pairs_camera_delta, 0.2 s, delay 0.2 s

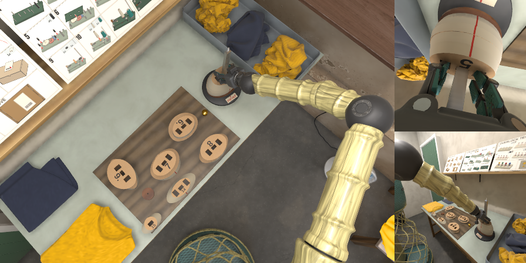R 120 -269 1408, -39 -34 86, -81 56 -14, 55. Base. Camera 1452, -1 -26 -97

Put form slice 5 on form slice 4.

position x=+8 y=+7 z=-19 rotation rx=+0.0 ry=+0.1 rz=-0.1 | base forward=+0 left=+0 turn_left=+0.0
